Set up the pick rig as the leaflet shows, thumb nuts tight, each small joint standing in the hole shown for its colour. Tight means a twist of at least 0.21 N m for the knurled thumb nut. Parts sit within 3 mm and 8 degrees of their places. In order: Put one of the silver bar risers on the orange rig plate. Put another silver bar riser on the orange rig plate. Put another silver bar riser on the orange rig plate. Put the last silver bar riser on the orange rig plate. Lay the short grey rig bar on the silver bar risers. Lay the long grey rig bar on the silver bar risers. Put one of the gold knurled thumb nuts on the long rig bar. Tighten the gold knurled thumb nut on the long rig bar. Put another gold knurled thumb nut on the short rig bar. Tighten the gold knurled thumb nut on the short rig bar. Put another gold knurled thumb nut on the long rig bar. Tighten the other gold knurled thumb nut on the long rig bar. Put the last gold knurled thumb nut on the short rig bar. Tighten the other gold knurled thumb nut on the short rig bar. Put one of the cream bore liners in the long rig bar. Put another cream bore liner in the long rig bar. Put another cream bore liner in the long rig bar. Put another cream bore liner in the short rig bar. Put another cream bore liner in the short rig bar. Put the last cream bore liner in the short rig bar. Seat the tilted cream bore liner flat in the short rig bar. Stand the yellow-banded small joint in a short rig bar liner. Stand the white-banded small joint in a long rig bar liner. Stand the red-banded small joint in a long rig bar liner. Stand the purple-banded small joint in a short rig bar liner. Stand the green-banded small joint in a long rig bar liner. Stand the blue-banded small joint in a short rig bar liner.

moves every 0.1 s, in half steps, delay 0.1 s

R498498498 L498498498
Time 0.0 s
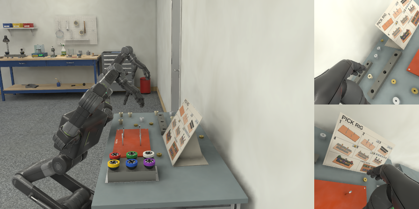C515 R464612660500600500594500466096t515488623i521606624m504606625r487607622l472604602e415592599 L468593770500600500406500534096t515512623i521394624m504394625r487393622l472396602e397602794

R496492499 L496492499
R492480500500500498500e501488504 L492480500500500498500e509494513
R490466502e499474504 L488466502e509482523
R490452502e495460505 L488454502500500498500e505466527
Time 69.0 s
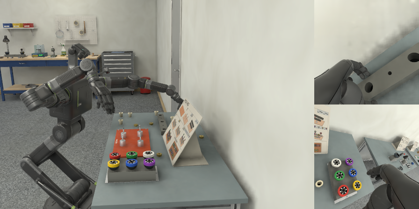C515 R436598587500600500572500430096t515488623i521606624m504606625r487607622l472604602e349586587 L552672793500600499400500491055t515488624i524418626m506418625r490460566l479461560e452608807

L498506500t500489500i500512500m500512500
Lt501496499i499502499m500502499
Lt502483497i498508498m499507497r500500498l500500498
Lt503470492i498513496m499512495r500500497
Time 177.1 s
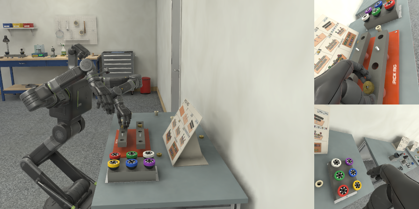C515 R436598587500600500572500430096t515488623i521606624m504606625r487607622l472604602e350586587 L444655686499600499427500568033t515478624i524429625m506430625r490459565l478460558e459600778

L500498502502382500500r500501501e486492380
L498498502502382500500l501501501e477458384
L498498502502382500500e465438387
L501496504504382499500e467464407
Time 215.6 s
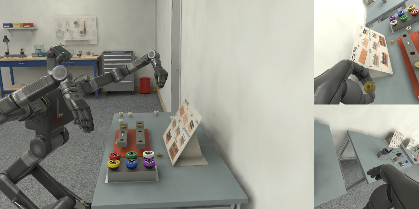C515 R424598527500600500572500430096t515488623i521606624m504606625r487607622l472604602e337585526 L503600727500600500449500586022t516473624i524435626m506436625r490457556l478459551e427587765

L482524461500462500500
L482524459500460500500
L482524459498460500500
L482522461498460498500
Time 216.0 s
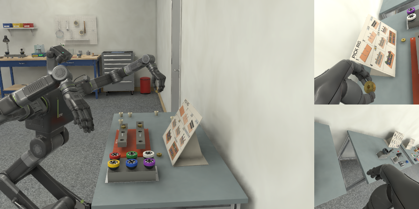C515 R424598526500600500572500430096t515488623i521606624m504606625r487607622l472604602e337585526 L499606718500600501426499567022t516473624i524435626m506437625r490457556l478459551e422590771

L482522461500460498500
L482524461500460500500e496496501
L482524461500460500500e503492495
L482524461500460500500e508492490
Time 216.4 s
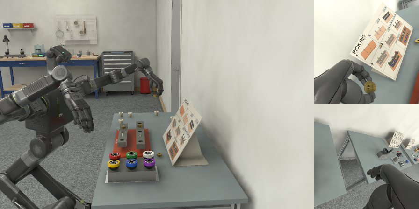C515 R424598526500600500572500430096t515488623i521606624m504606625r487607622l472604602e337585526 L496611710500600500410500543022t516473624i524435626m506437625r490457556l478459551e422590771

L482524461500460500500
L484524460500458500500
L484524460498458500500
L482524461498460500500
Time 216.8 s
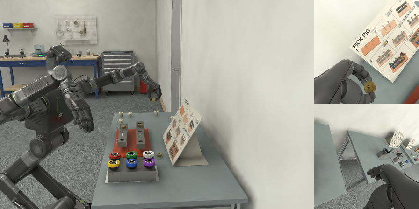C515 R424598526500600500572500430096t515488623i521606624m504606625r487607622l472604602e337585526 L493617701500600500401500515022t516473624i524435626m506437625r490457556l478459551e425589767

L482524461500460500500
L482524461500460500500
L482524461500460500500
L482524461500460500500e531484451
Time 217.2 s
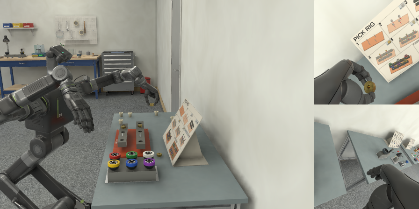C515 R424598526500600500572500430096t515488623i521606624m504606625r487607622l472604602e337585526 L490622694500600500401500490022t516473624i524435626m506437625r490457556l478459551e430588761

L482524461500460502500t501482494e531486443
L484522462500460500500
L484524462500460500500
L482524461500460500500
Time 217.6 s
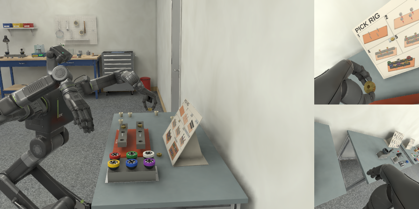C515 R424599526500600500572500430096t515488623i521606624m504606625r487607622l472604602e337585526 L487627686500600500408500462022t516473624i524435626m506436625r490457556l478459551e436586750

L482526461500460500500e523484432
L482524461500460500500e517470431
L484522462500460500500e513464430
Re498498500 L482524463500460500500e508466427
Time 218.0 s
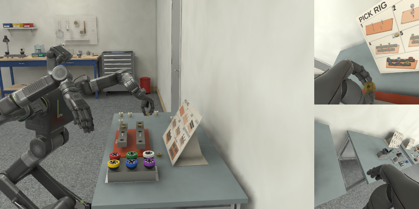C515 R424599526500600500572500430096t515488623i521606624m504606625r487607622l472604602e337585526 L483633676500600500425500434022t516473624i524435626m506436626r490457556l478459551e442582733

L482524463500460500500e505468424
L482526463500460500500e503474422
L484522462500460500500e499476423
L484524462500460500500e497482421
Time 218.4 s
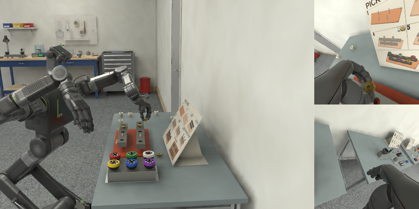C515 R424598526500600500572500430096t515488623i521606624m504606625r487607622l472604602e337584526 L480639668500600500447500415022t516473624i524435626m506436626r490457556l478459551e442576718

L484524462498460500500e495490425
L484522462498460500500e494496428
L482524463500460500500t501483495e496510429
L483524465500462500500
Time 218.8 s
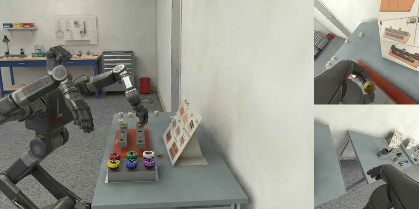C515 R424599526500600500572500430096t515488623i521606624m504606625r487607622l472604602e337585526 L477644660500600500470500405022t516473624i524435626m506436626r490457556l478459551e441575706

L486520468500466500500
L487516476498472500500
L491512484498480500500
L494506491500488500500
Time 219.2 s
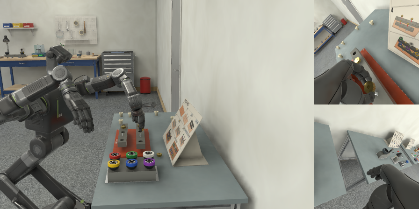C515 R424599526500600500572500430096t515488623i521606624m504606625r487607622l472604602e337585526 L474648653500600500494500400022t516473624i524435626m506436626r490457556l478459551e441580696

L495502497500494500500
hold
hold
hold
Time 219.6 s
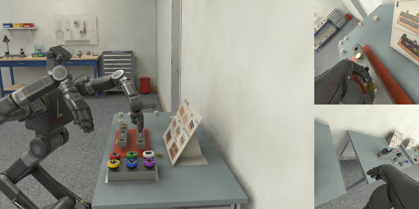C515 R424599526500600500572500430096t515488623i521606624m504606625r487607622l472604602e337585526 L474650652500600500500500400022t516473624i524435626m506436626r490457556l478459551e441581694

L498500502
L498504502
L496508503
L496508503
L499508504
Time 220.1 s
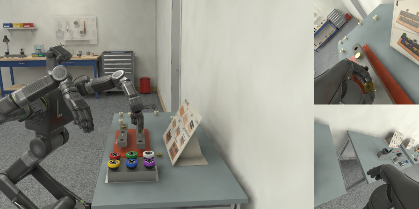C515 R424599526500600500572500430096t515488623i521606624m504606625r487607622l472604602e337585526 L473651652500600500500500400022t516473624i524435626m506436626r490457556l478459551e442582694

L499508504
L498510502
L498510502
L498508502
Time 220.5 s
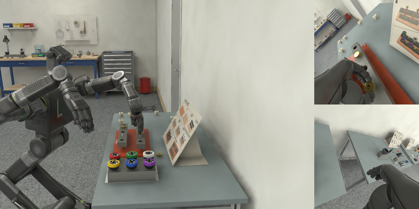C515 R424599526500600500572500430096t515488623i521606624m504606625r487607622l472604602e337585526 L473653652500600500500500400022t515473624i524435626m506436626r490457556l478459551e442584694

L498508502
L498506502
hold
L500498502
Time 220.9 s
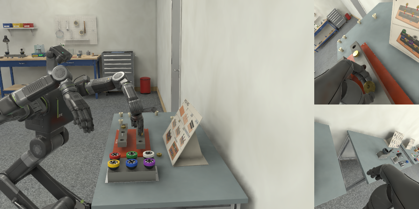C515 R424598526500600500572500430096t515488623i521606624m504606625r487607622l472604602e337585526 L473655652500600500500500400022t515472624i524435626m506436626r490457556l478459551e442584694

hold
hold
L498498502
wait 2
L500498500500512500500
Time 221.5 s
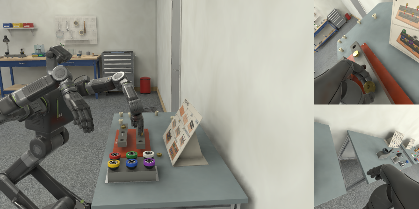C515 R424599526500600500572500430096t515488623i521606624m504606625r487607622l472604602e337585526 L473655652500600500500500400022t515472624i524435626m506436626r490457556l478459551e442584694

L500498500500528500500
L498498502498562498500
L500498502498594498500e501462547
L500498502498612500500
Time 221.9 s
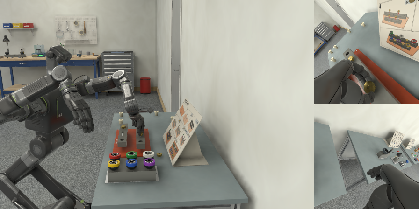C515 R424599526500600500572500430096t515488623i521606624m504606625r487607622l472604602e337585526 L473655652500600500470500405022t515472624i524435626m506436626r490457556l478459551e442582697

L500498500500616500500
L498498500500616500500e498476580
L498498500500616500500e494478591
L498498500498616500500
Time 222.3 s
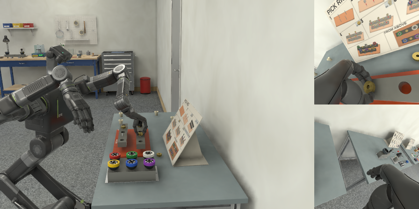C515 R424598526500600500572500430096t515488623i521606624m504606625r487607622l472604602e337585526 L474655652500600500409500458022t515472624i524435626m506436626r490457556l478459551e442575711

L498498500498616500500e489504600
L498498500498614500500
L496498501498608500500e483510581
L496498501498594500500e484498552
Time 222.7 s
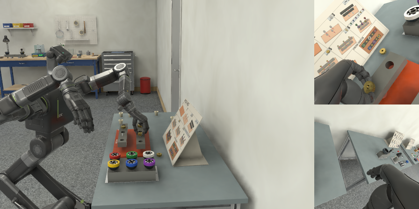C515 R424599526500600500572500430096t515488623i521606624m504606625r487607622l472604602e337585526 L474655652499600500411499546022t515472624i524435626m506436626r490457556l478459551e439576736

L496498501498576500500
L496498501498566500500
L496498501500562500500
L496498499500562500500e509552523
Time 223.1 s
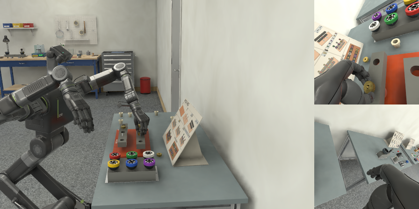C515 R424599526500600500572500430096t515488623i521606624m504606625r487607622l472604602e337585526 L474655652500600500440500580022t515472624i524435626m506436626r490457556l478459551e437576741

L496498499500562500500e513582526
L496498501498562500500e514594520
L496498501500570502500e516598501
L496498501500584502500e520602476
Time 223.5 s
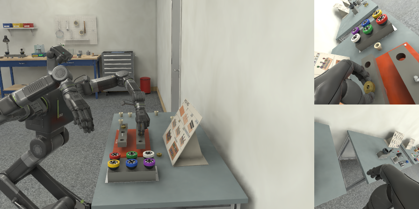C515 R424598526500600500572500430096t515488623i521606624m504606625r487607622l472604602e337585526 L474655652500600501487499599022t515473624i524436626m506436626r490457556l478459551e440594745

L496498501500590500500e520586457
L496498501498580500500
L496498501500560500500t502488497i499507498m500505498
L496498501500522500500t500496499i500502499m500501499
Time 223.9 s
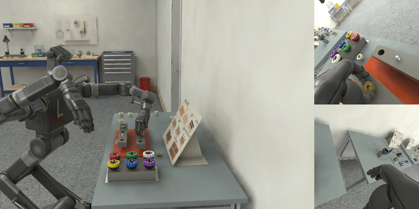C515 R424599526500600500572500430096t515488623i521606624m504606625r487607622l472604602e337585526 L474655652500600500540500592022t515473624i524436626m506436626r490457556l478459551e443606737

L496500503502484500500t500501500i500499500m500499500
L497500505502444500500i500498500m500498500
L498498502502418500500t500501500i500498500m500498500e482462553
L498498502500410500500t501501500i500497500m500497500
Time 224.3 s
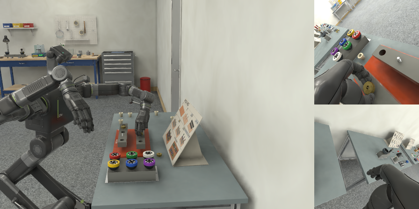C515 R424598526500600500572500430096t515488623i521606624m504606625r487607622l472604602e337585526 L473655652499600501511499599027t514475624i524434626m506434626r490457556l478459551e442604743

L498498502500416498500t501504500i500494500m500494500r500501502l500501501
L498500502498422498500t501503500i500495500m500495500r500502504l500501503e489456518
L500498502498426498500t500501500i500498500m500497500r500503505
L498498502500426500500r500502506l501501505e500488498
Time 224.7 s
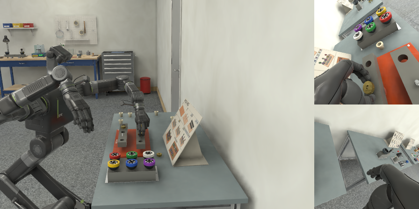C515 R424599526500600500572500430096t515488623i521606624m504606625r487607622l472604602e337585526 L474655652500600500455500589035t515478624i524429626m506428626r490459559l478460553e439594747

L496496501500426502500m500501500r500500504
L498496500500418500500r500500504l500500503
L500498502500408498500l500500502
L500498502500400498500r500500502l500500502
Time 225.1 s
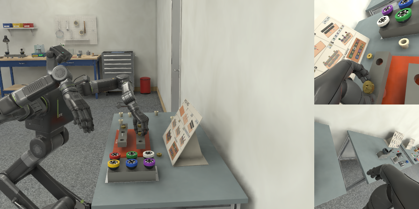C515 R424598526500600500572500430096t515488623i521606624m504606625r487607622l472604602e337585526 L473655652499600500418499557033t515478624i524429626m506429626r490460564l478460557e440595745

L500498500500392500500e526496413
L498498500500384500500r500500501
L498498502502382500500e519498392
L498498502502384502500l501501501e511494392
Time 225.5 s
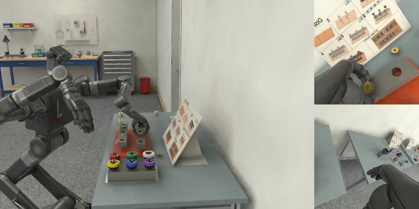C515 R424599526500600500572500430096t515488623i521606624m504606625r487607622l472604602e337585526 L474655652500600499401500484033t515478624i524429626m506429626r490460566l478460559e445595730

L496498503502384502500e501466390
L496500503502382502500e490450390
L498496502502382500500e486462399
L498496502500388500500t500497500i500505500m500505500e485480415
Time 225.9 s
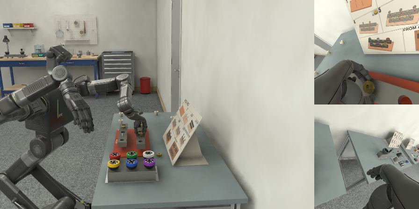C515 R424599526500600500572500430096t515488623i521606624m504606625r487607622l472604602e337585526 L474655652500600500445500416033t515478624i524429626m506429626r490460566l479461560e446589708

L496498503500412502500t500496500i500506500m500506500e487490435
L498496502500444502500t500496500i500506500m500506500
L498496502500484500500t500496500i500502499m500501499
L498498502500524500500t500496500m500500499
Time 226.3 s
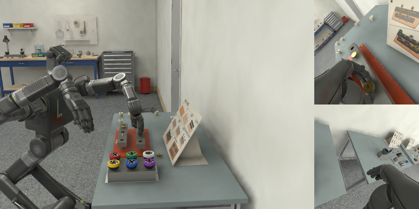C515 R424599526500600500572500430096t515488623i521606624m504606625r487607622l472604602e337585526 L474655652500600500496500400025t515474624i524434626m506434626r490460566l479461560e443586695

L498498502500568500500t500497499i499504499m500504498e500474529
L498498502498600500500t500491498i499508499m500508498r500500498l500500498
L496498503498614500500t500489497i499509499m500509498r500500497
L498498502500616500500t500487497i499509498l501500497
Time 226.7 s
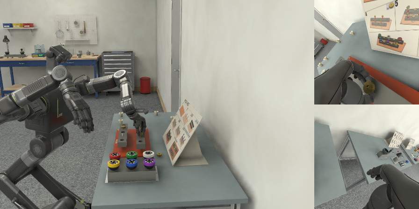C515 R424599526500600500572500430096t515488623i521606624m504606625r487607622l472604602e337584526 L474655652500600499439500421023t516473624i524435626m507435625r490460564l479461558e443581705

L498498500500616500500t500485496m499508497r500500497
L496498501500616500500t500483495i498509497m499508497r500500497l501499497e494488595
L496498501498616500500
L496498501498616500500r500500497l500500498e486506605
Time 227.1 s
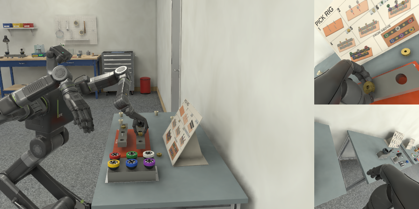C515 R424599526500600501572500430096t515488623i521606624m504606625r487607622l472604602e337585526 L474655652500600500400500491022t516473624i524436626m506435626r491460561l480460555e442579724

L496498503498614500500r500500497l500500498
L496498503498608500500e481510579
L496498503498592500500
L498498502498578500500r499499498l500499498
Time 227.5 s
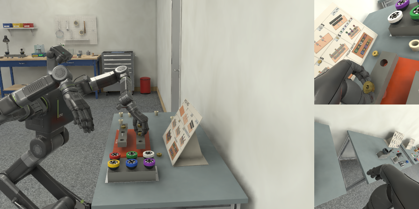C515 R424598526500600500572500430096t515488623i521606624m504606625r487607622l472604602e337585526 L473655652500600501422499562022t515472624i524435626m506435626r491460558l479460553e439580740

L498498502498570500500
L498498502500568500500
L500498502500566500500t500487497i499508498r500499499l500499499e505552517
L500498502498566500500t500487496r500498499e509578516
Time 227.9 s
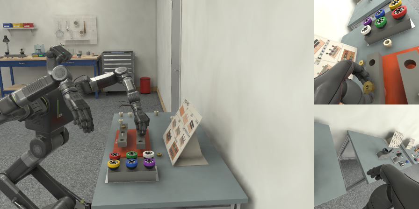C515 R424598526500600500572500430096t515488623i521606624m504606625r487607622l472604602e337585526 L473655652500600501460499592023t515473624i523436625m506435626r490459557l479459551e439586745

L500498502498570500500t500489497i500506498m500506498e511590506
L498496502500580500500e516594480
L498496502500588500500e518580460
L498498502498582500500t500487497
